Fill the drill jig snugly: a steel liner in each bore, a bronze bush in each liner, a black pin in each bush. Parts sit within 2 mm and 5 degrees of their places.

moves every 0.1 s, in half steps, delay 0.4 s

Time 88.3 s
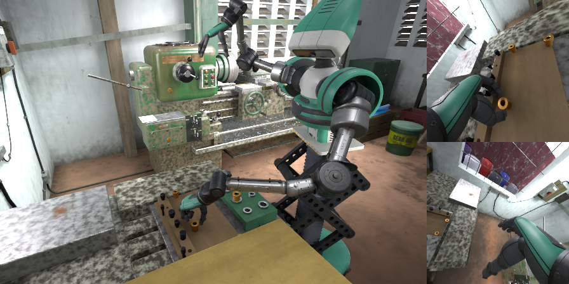C524 R498522542500600501401500489096t515488623i521606624m504606625r487607622l472604602e543534600 L481653421500600501589501454037t514479624i524427625m507426626r490460566l479461560e585598401

L498524499t501496500i500504500m500506499
L500524500t500496500i500504500m500505500
L501512498t500496500i500504500m500504500
Lt500497500i500504500m500504500
L500500500t500497500i500504500m500505500
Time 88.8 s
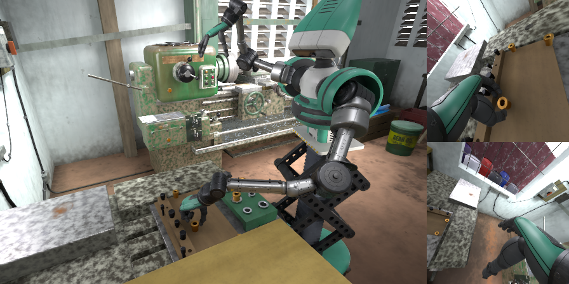C524 R498522542500600501401500489096t515488623i521606624m504606625r487607622l472604602e543534600 L481655421500600501589501454035t515478624i524428625m507428625r490460566l479461560e585598401

Lt500501500i500505500m500499500
Lt500498500i499501500m500501500
Lt501490498i499503499m500504498r500500498l500500499
Lt501486497i499504499m499506498r500500497l501500497
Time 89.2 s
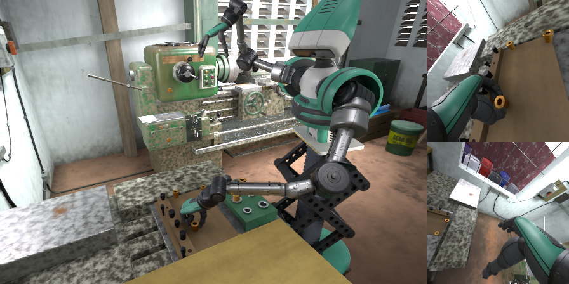C524 R498522542500600501401500489096t515488623i521606624m504606625r487607622l472604602e543534600 L481658421500600501589501454026t515475624i524433625m507433625r490460566l479461560e584599402

Lt501489497i499504499
L502498501t501489497r500500497l501500497
L506492502i499505498r500500497l500500497
L515484506500502500500
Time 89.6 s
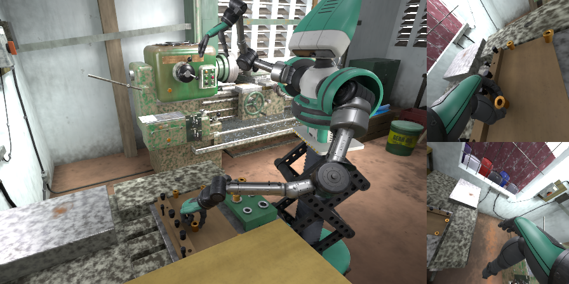C524 R498522542500600501401500489096t515488623i521606624m504606625r487607622l472604602e543534600 L481658421500600501589501454024t515474624i524434625m507434625r490460565l479461559e584599402

L538474512500506500500t500490498r500500497l500500498
L562470520501510498500l500499498
L583466528501512498500t500489497m500506498r500499497
L593464532500514500500t500487497i499506499m500507498l500499498
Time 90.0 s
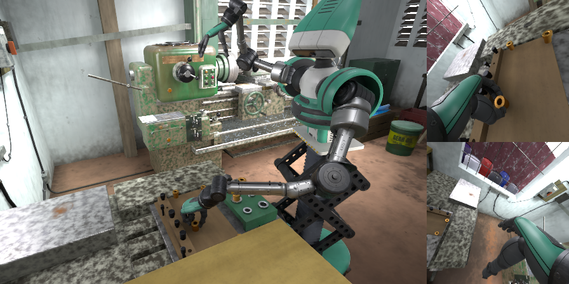C524 R498522542500600501401500489096t515488623i521606624m504606625r487607622l472604602e543534600 L481657421500600501589501454023t515473624i523434625m506434625r490460561l479461555e585599401

L598464535500516500500t500485496i499507498m500508497
L599466534501516498500i499508498r499499499l500499499
L600468535501516498500l500499499
L600472535501516498500t501485496r500499499l500499499
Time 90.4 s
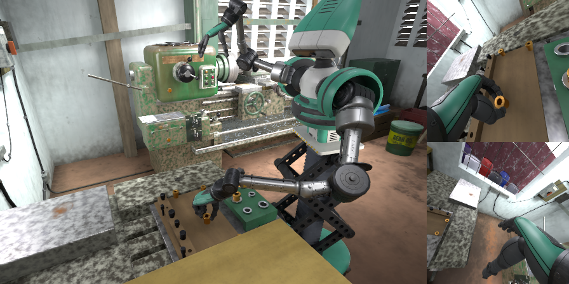C524 R498522542500600501401500489096t515488623i521606624m504606625r487607622l472604602e543534600 L494651425500600501585501448023t515473624i523434625m506434625r490459558l479460553e594598395

L600480535501516498500
L600488532502514497500
L600494532502514497500i499507498r500499499
L597500533501514498500
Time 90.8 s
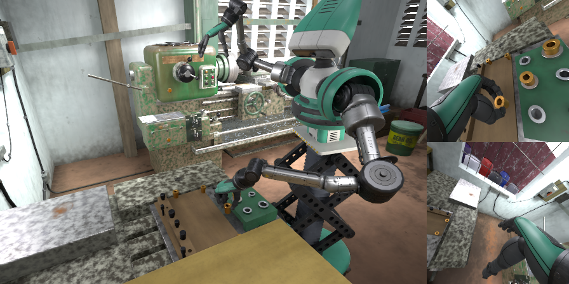C524 R498522542500600501401500489096t515488623i521606624m504606625r487607622l472604602e543534600 L514644432499600500579501439023t514473624i523435625m506434625r490458557l478459551e609590387

L588504528501514498500
L573506525501512498500
L549506518501508498500
L529506511
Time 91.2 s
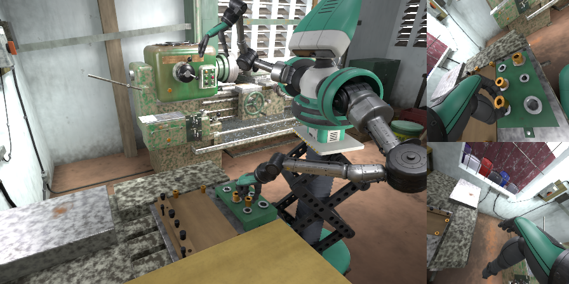C524 R498522542500600501401500489096t515488623i521606624m504606625r487607622l472604602e543534600 L533642438500600500573500431023t515473624i524435625m506434625r490458556l478459551e619576379

L512504504502502501500
hold
L501502498
hold
